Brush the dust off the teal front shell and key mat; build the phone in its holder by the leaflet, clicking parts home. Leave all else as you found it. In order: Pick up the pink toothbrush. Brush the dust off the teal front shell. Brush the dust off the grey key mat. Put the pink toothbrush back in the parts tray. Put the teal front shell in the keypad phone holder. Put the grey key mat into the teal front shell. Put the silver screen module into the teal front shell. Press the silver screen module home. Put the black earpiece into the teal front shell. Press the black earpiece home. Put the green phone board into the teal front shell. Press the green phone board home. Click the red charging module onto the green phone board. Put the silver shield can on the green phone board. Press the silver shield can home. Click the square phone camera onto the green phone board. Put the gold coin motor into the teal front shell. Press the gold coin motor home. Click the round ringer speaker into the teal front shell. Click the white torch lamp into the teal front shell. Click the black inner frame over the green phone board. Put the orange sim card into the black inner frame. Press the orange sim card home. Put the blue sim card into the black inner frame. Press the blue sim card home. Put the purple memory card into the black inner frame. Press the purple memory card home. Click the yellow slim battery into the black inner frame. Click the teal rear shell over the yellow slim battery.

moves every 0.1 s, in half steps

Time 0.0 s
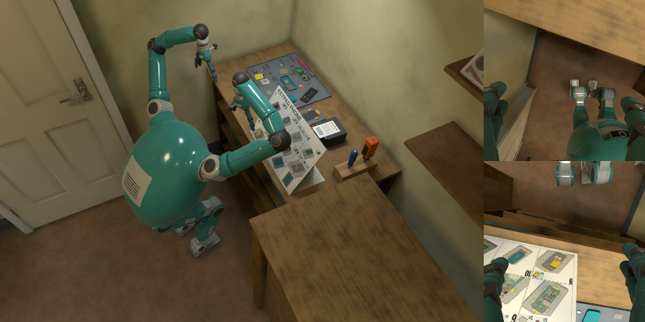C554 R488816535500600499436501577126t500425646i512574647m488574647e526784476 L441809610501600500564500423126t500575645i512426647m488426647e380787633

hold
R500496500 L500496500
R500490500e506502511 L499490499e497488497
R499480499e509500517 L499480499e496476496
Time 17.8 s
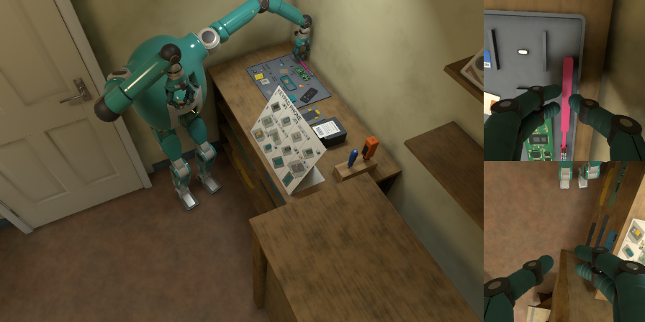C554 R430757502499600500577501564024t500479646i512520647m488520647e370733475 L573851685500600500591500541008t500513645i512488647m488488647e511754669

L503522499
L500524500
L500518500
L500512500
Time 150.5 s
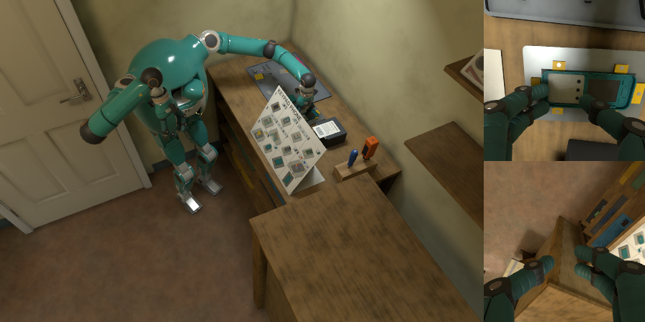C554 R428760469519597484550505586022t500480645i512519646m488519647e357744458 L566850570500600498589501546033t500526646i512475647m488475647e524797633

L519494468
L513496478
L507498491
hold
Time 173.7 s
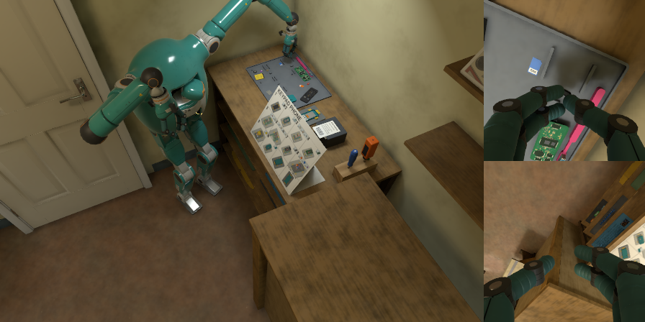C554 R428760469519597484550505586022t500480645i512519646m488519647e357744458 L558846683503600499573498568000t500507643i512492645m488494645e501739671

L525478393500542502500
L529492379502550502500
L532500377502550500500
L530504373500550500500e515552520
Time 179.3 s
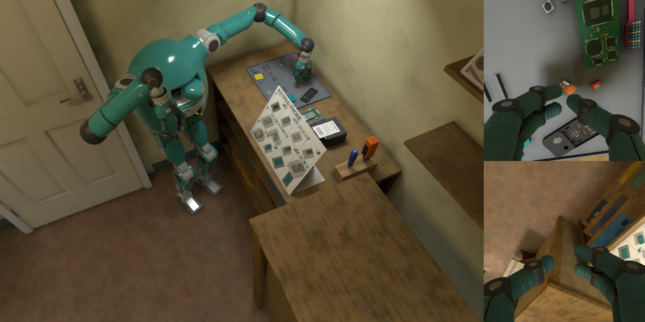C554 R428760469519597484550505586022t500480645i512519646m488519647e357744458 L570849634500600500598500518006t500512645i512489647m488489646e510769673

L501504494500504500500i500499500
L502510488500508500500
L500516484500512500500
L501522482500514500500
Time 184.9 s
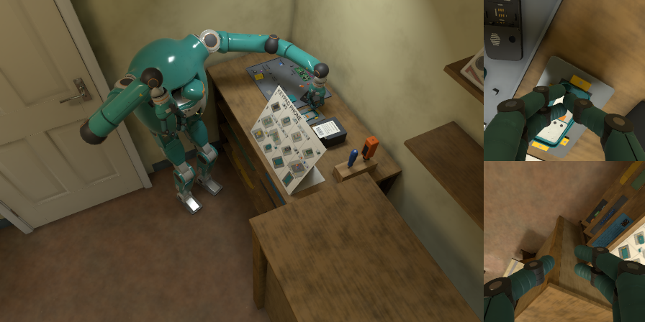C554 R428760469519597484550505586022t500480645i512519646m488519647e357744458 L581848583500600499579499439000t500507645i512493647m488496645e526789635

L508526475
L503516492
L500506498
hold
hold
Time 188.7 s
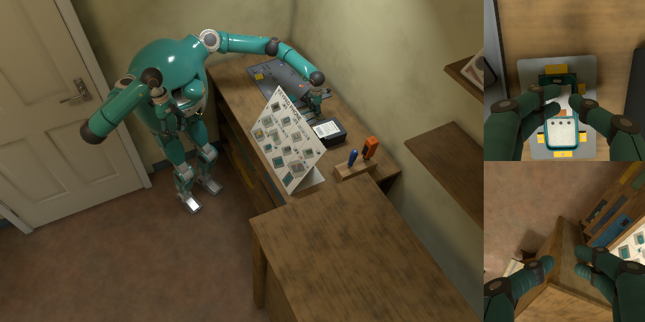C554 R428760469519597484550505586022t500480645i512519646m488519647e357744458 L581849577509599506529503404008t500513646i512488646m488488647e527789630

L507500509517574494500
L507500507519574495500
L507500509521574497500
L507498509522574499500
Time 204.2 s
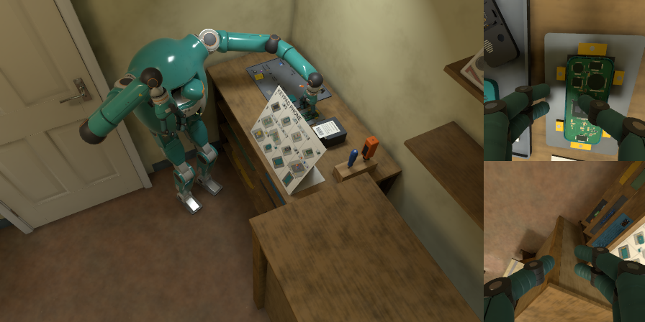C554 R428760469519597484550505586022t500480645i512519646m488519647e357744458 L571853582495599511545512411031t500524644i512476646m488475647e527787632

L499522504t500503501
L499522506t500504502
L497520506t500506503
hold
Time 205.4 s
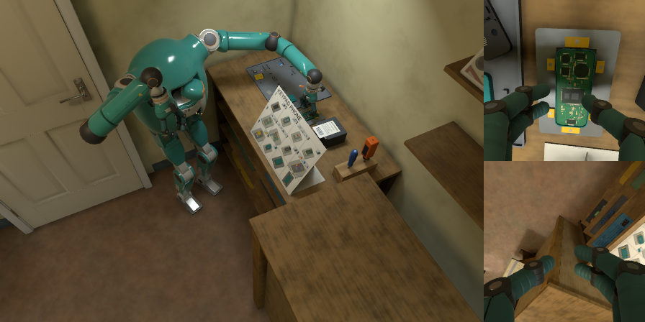C554 R428760469519597483550505586022t500480645i512519646m488519647e357744458 L571847577499600503545503411035t500528646i512476646m488475647e527785634

L499496476490500497500t500497499
hold
hold
hold
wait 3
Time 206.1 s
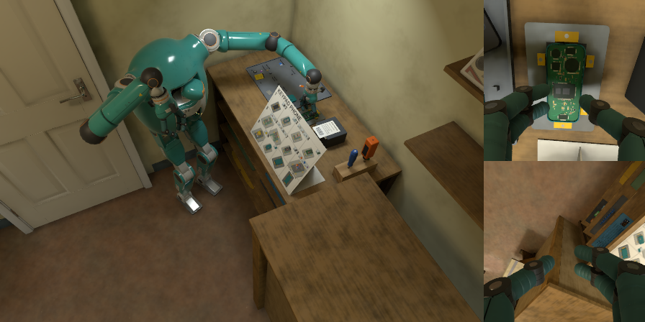C554 R428760469519597484550505586022t500480645i512519646m488519647e357744458 L571847575500600500545500411033t500526646i512476646m488475647e527785634

L502502500
hold
hold
hold
L500488512500496498500t500492500i500508500m500509500
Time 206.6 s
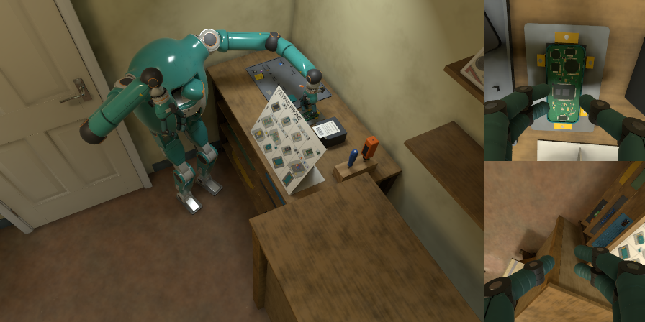C554 R428760469519597484550505586022t500480645i512519646m488519647e357744458 L572847575500600500545500411033t500526646i512476646m488475647e527785634

L504478529500488498500t500488500i500512500m500512500
L509480552500460500500t500491500i500508500m500508500
L510488568500432500500t500497499i500502499m500502499
L513494579502420500500t500497500i500503500m500503500
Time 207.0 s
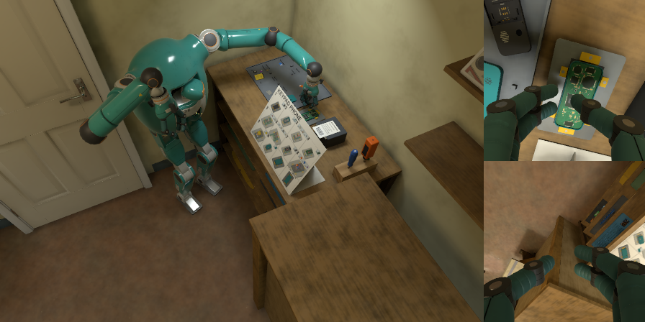C554 R428760469519597484550505586022t500480645i512519646m488519647e357744458 L573843585501600500569500427014t500516645i512485646m488485647e525781642

L513500581500418500500t500498499i500502499m500502499
L513502581500418500500i500502500
L513502579502418500500t500499500i500502500m500502500
L513502579502418500500t500499500i500501500m500501500
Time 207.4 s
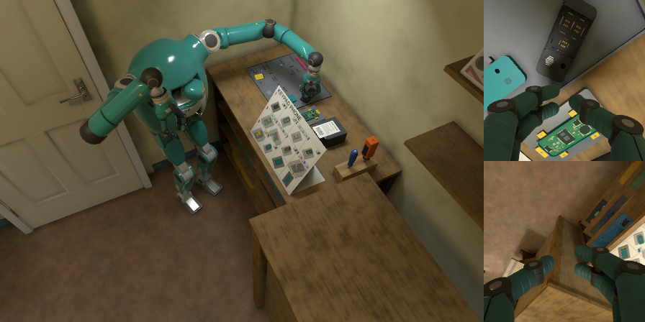C554 R428760469519597484550505586022t500480645i512519646m488519647e357744458 L576843602500600500598500481010t500514645i512487646m488487646e522778653

L513502581502418498500
L513502581500418498500i500501500m500501500
L513502581500418500500
L513504581500418500500
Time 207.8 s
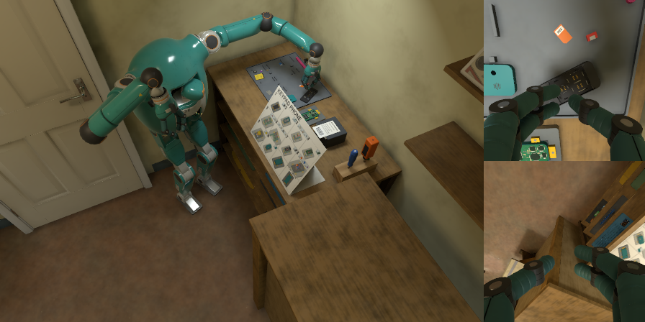C554 R428760469519597484550505586022t500480645i512519646m488519647e357744458 L579844620499600500591500542008t500513645i512488646m488488646e518774661

L511506576502422498500t500499500
L510510568502440498500
L508514556500460500500
L505518535500480500500i500501500m500501500
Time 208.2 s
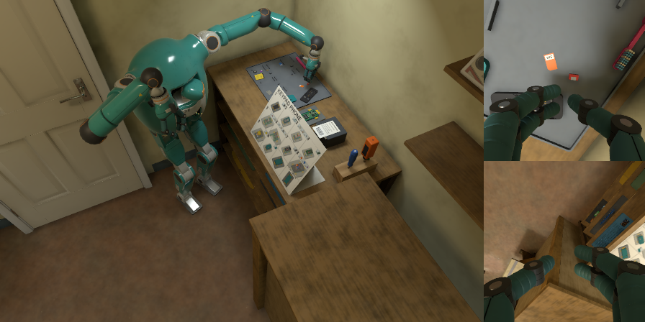C554 R428760469519597484550505586022t500480645i512519646m488519647e357744458 L581846635499600500562500578007t500512645i512488646m488488646e515772665

L504518517
L501512506t500501501i500500501m500500501
hold
hold
hold
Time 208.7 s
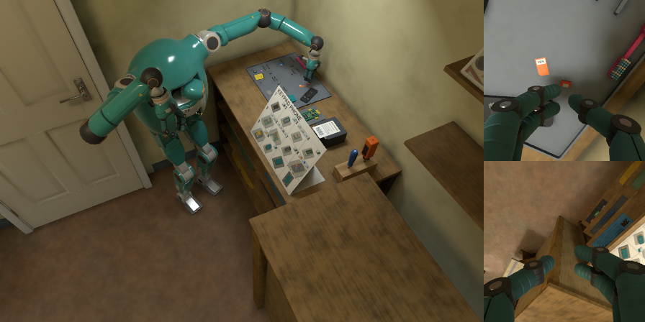C554 R428760469519597484550505586022t500480645i512519646m488519647e357744458 L582848637499600500560500580008t500513646i512488647m488488647e515772666

hold
hold
hold
L500500498
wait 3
L500506500
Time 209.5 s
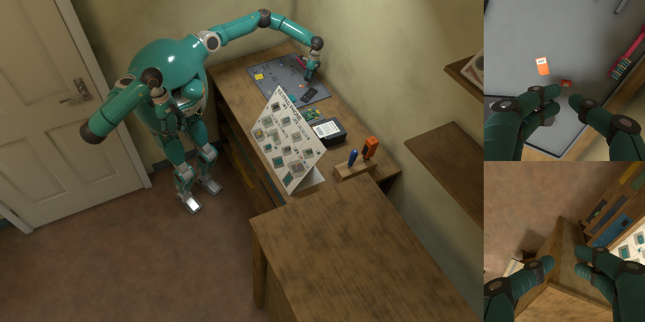C554 R428760469519597484550505586022t500480645i512519646m488519647e357744458 L582848637500600500560500580008t500513646i512488647m488488647e515772666

L500512500500498500500
L500518502
L500522502
L500524500498500498500
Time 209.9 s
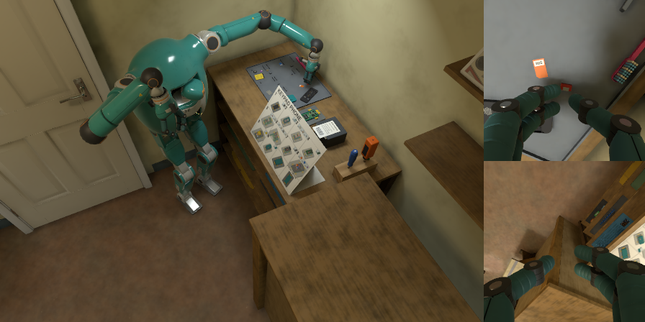C554 R428760469519597484550505586022t500480645i512519646m488519647e357744458 L582852637500600500559500580008t500513646i512488647m488488647e516774665

L500524500
L498518500500500500500
L500512500
L500506500
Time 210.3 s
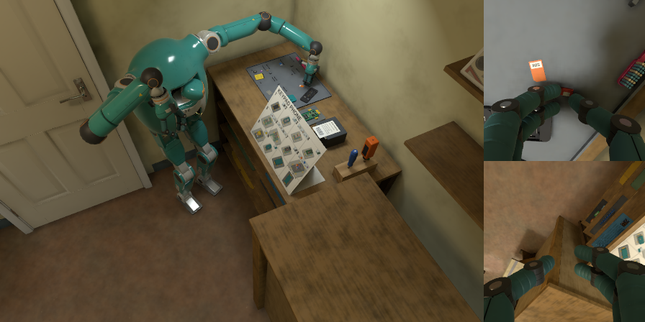C554 R428760469519597484550505586022t500480645i512519646m488519647e357744458 L582856637500600500559500580008t500513646i512488647m488488647e516776665

hold
hold
Lt500495500i500505500m500505500
Lt500494500i500506500m500506500
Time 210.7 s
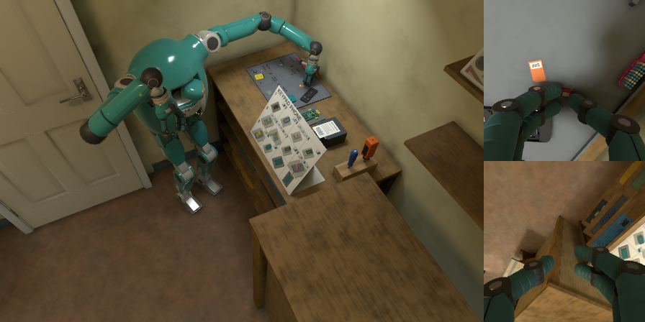C554 R428760469519597484550505586022t500480645i512519646m488519647e357744458 L582856637500600500559500580005t500512646i512490647m488490647e516776665

Li500506500m500506500
Lt500498499i500502499m500502499
Lt500496497i500504497m500503498
Lt500495497i500506497m500503498
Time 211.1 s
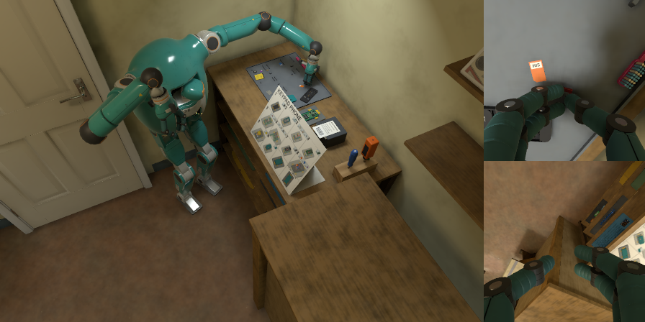C554 R428760469519597484550505586022t500480645i512519646m488519647e357744458 L582856637500600500559500580000t500508645i512492646m488494646e516776665

Lt500494498i500506498m500504499
Lm500503499
hold
L500498500
L500492500
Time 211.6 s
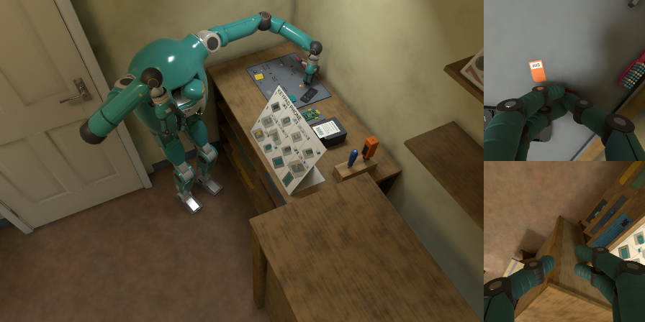C554 R428760469519597484550505586022t500480645i512519646m488519647e357744458 L582856637500600500559500580000t500507645i512492647m488497645e516776665

L502486500
L502482498
L500482498
L500482500
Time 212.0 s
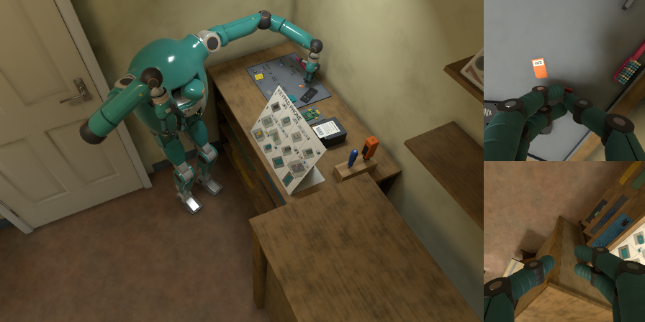C554 R428760469519597484550505586022t500480645i512519646m488519647e357744458 L582852637500600500560500580000t500507645i512492647m488497645e516774665

L500486500
L500490500
hold
hold
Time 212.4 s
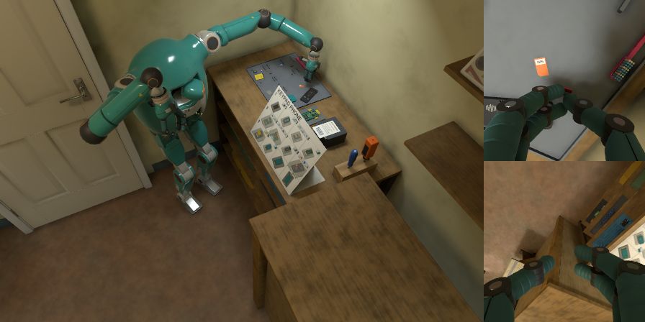C554 R428760469519597484550505586022t500480645i512519646m488519647e357744458 L582850637500600500560500580000t500507645i512492647m488497645e515773666

hold
L496486487500502500500
L490472470500510500500
L484472445500536500500
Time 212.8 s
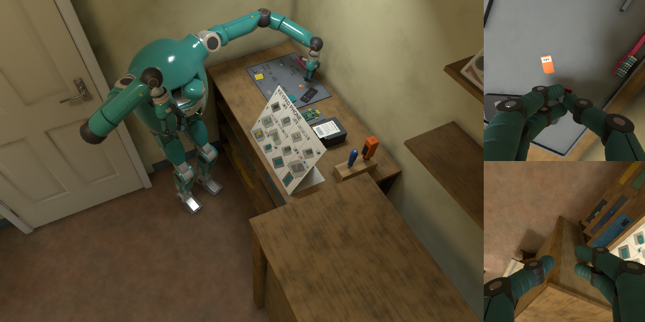C554 R428760469519597484550505586022t500480645i512519646m488519647e357744458 L581847634500600500562500578000t500507645i512492647m488497645e515772666

L475484424500562502500
L470494413500572502500
L470498411498574502500
L470500413498574502500
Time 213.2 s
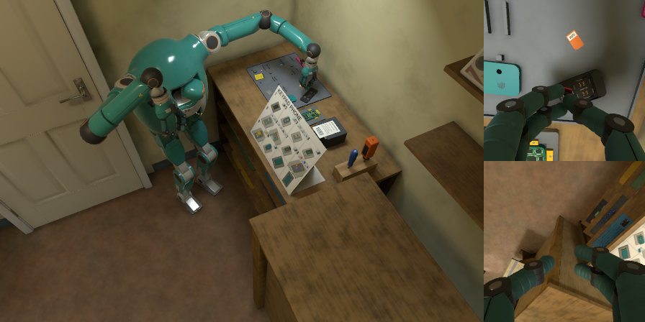C554 R428760469519597484550505586022t500480645i512519646m488519647e357744458 L575845616500600500592500538000t500507645i512492647m488497645e517773662

L470500413498574500500
L470500411498574500500
L470500411500574500500
L470502411500574500500
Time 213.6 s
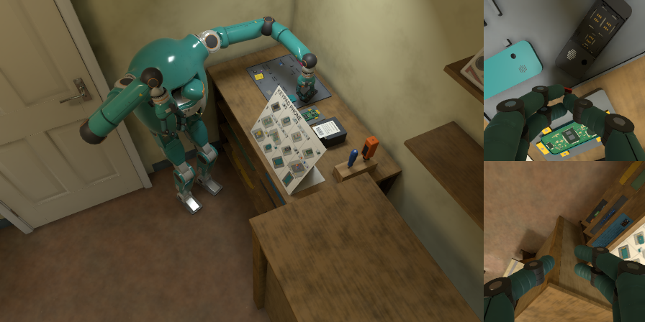C554 R428760469519597484550505586022t500480645i512519646m488519647e357744458 L568845597500600500598500482000t500507645i512492647m488497645e521778655

L470502413500574502500
L472502413498574502500
L472504413498570500500
L475508424500554500500
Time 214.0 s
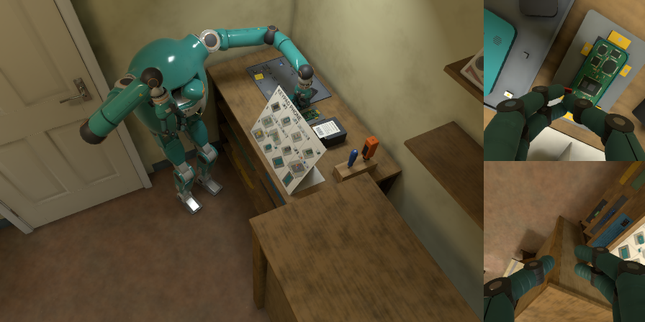C554 R428760469519597484550505586022t500480645i512519646m488519647e357744458 L562845578500600499574500433000t500507645i512492647m488497645e525783643

L479512438500536500500
L485518462498518500500
L493520481
L499514494500500500500
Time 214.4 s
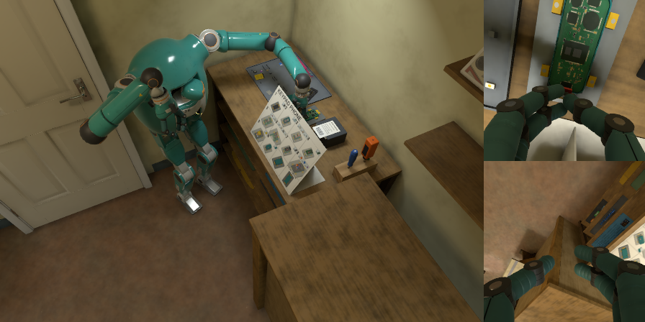C554 R428760469519597484550505586022t500480645i512519646m488519647e357744458 L558849568500600499562499421000t500507645i512492647m488497645e526787636

hold
hold
L498500500
hold
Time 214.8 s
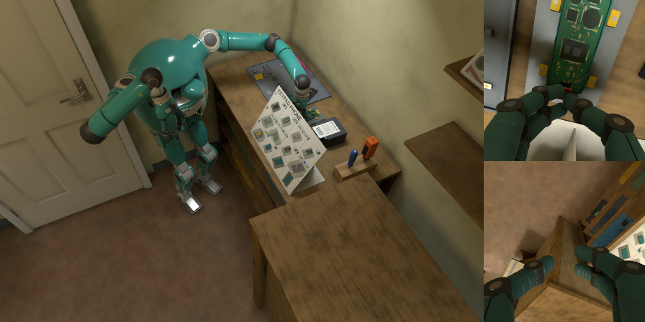C554 R428760469519597484550505586022t500480645i512519646m488519647e357744458 L558849568500600499562499421000t500507645i512492647m488497645e526787636

L500504500
L502506500
L502510500
L500510500
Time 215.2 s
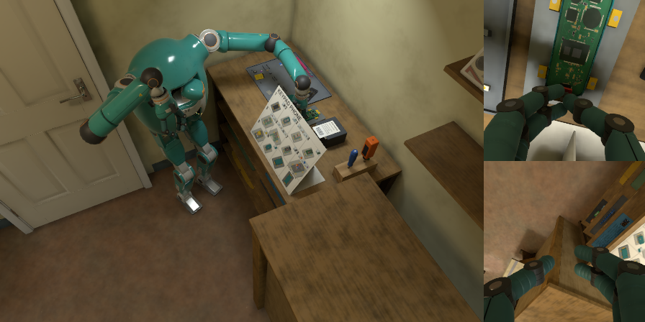C554 R428760469519597484550505586022t500480645i512519646m488519647e357744458 L558851568500600499562499422000t500507645i512492647m488497645e526788636

L500510500
L500506500
L500506500
hold
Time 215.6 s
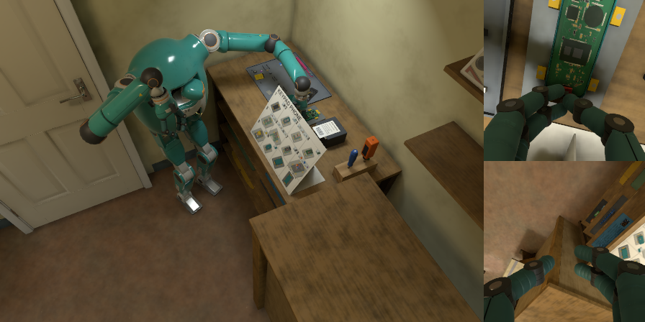C554 R428760469519597484550505586022t500480645i512519646m488519647e357744458 L558852568500600499562499422000t500507645i512492647m488497645e526789635

L500504500
hold
L500506502
L500510502
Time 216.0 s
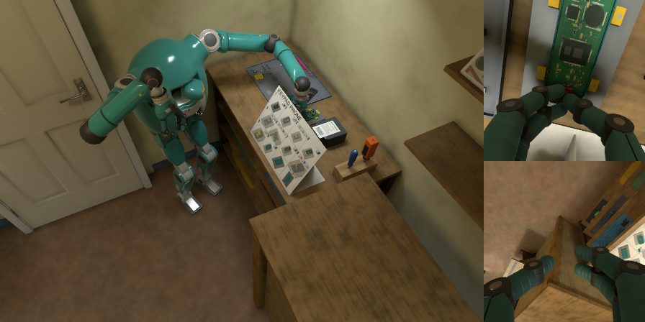C554 R428760469519597484550505586022t500480645i512519646m488519647e357744458 L558852568500600499562499422000t500507645i512492647m488497645e526789635

L500512500
L500514500
L500516500500500500500
hold
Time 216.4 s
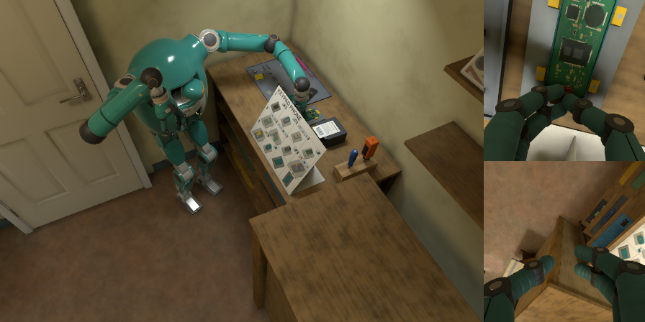C554 R428760469519597484550505586022t500480645i512519646m488519647e357744458 L558853568501600499562499422000t500507645i512491647m488497645e526789635

L500516502
hold
L500510500
L500504500
L500500500
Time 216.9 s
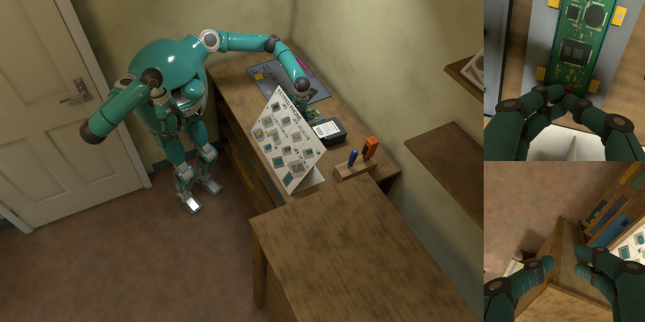C554 R428760469519597484550505586022t500480645i512519646m488519647e357744458 L558853568500600499562499422000t500507645i512492647m488497645e526789635

L500498500i500506498
Lt500498499i500504499m500499500
Lt500503500i500499499m500495501
Lt500506500i500496499m500492501
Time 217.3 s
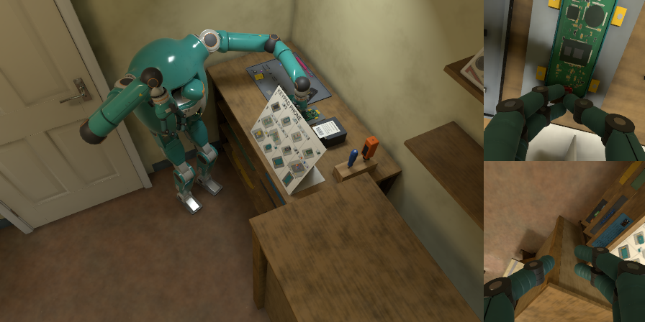C554 R428760469519597484550505586022t500480645i512519646m488519647e357744458 L558853568500600499562499422000t500508645i512492647m488494646e526789636

Li500496500
hold
L500500500
L500490500m500499500
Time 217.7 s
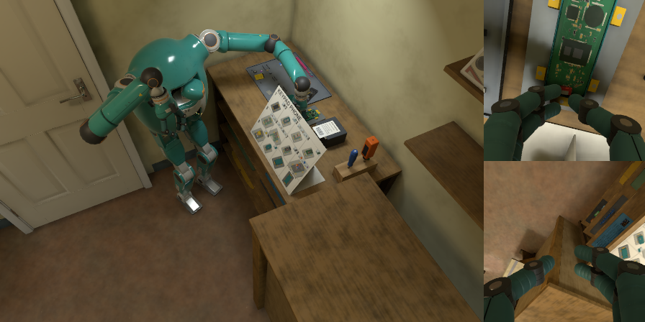C554 R428760469519597484550505586022t500480645i512519646m488519647e357744458 L558852568500600499562499422007t500513645i512488647m488489646e526789636

L498482500
L489480490
L479482481
L479488481
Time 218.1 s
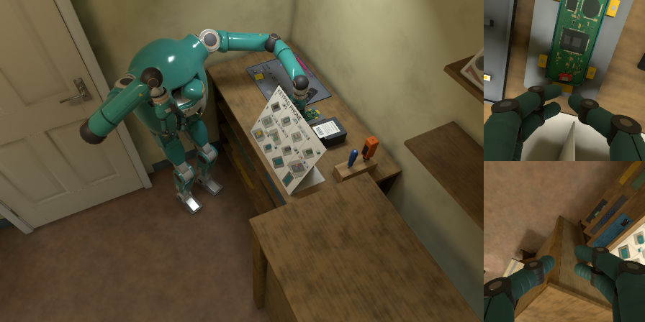C554 R428760469519597484550505586022t500480645i512519646m488519647e357744458 L555848565500600499562499422007t500513645i512488647m488488646e526787635

L484496488
hold
L498500498
hold
hold
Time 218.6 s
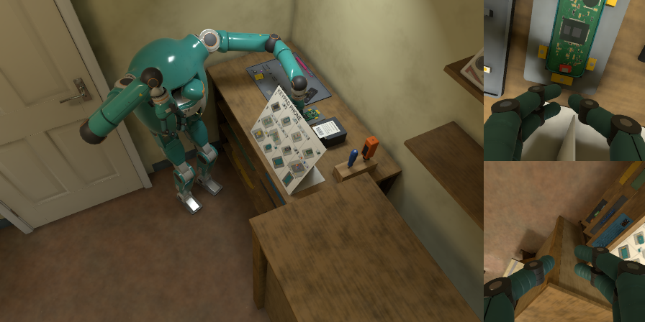C554 R428760469519597484550505586022t500480645i512519646m488519647e357744458 L554848564500600499562499422007t500513645i512488647m488488646e526787634

L499492506t500502500i500497500m500497500
L498482516500504500500
L493480531500530500500i500498500
L488484543500558500500
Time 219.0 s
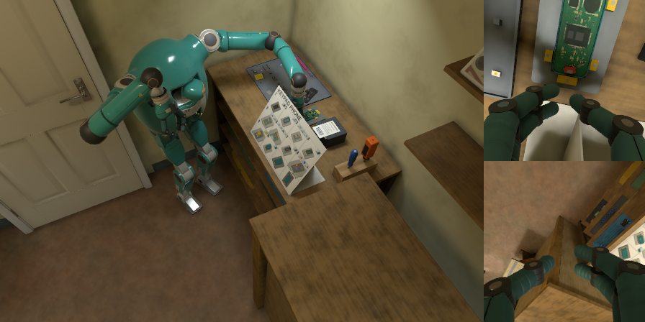C554 R428760469519597484550505586022t500480645i512519646m488519647e357744458 L553845568500600499554499416012t500515645i512486647m488486646e526785638

L487488549500572500500
L488490553500574500500
L488494553500574502500
L486496553502574502500
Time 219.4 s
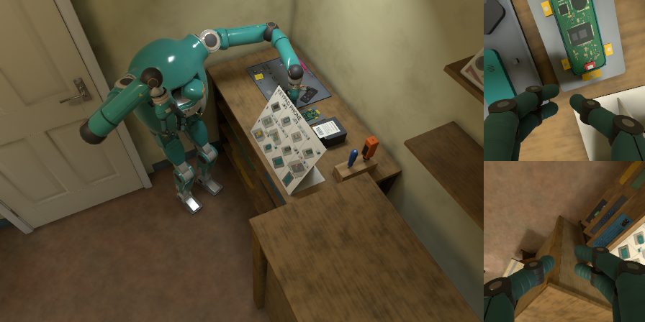C554 R428760469519597484550505586022t500480645i512519646m488519647e357744458 L550842579501600499502499400012t500515645i512486647m488486646e523779649

L486498553500576500500
L489496551500576500500
L488496553500574500500
L486498553500574502500
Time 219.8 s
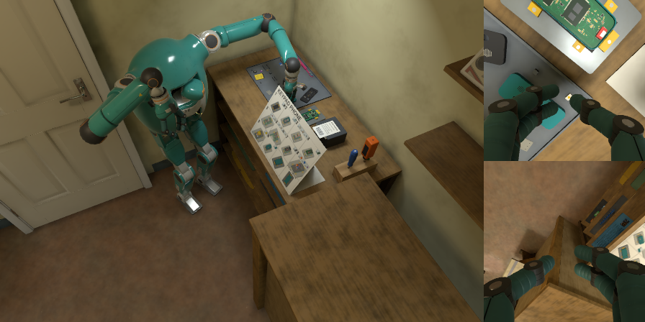C554 R428760469519597484550505586022t500480645i512519646m488519647e357744458 L548842590501600499448500415012t500515645i512486647m488486646e519773659

L486498553500574502500
L489498551500574500500
L488498553500576500500
L486498553502576502500
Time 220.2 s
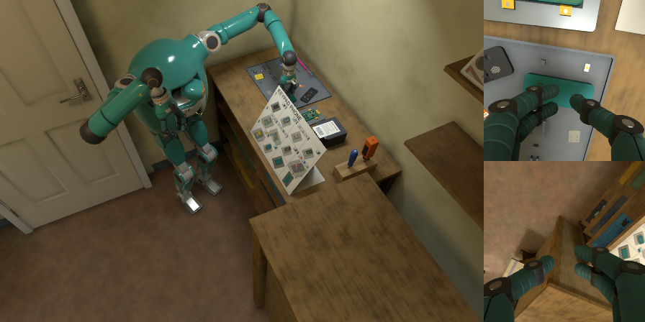C554 R428760469519597484550505586022t500480645i512519646m488519647e357744458 L545841602501600499410500456012t500515645i512486647m488486646e513764667

L486500553502574502500
L488504553500570500500
L490508545500552500500
L491512535500528502500
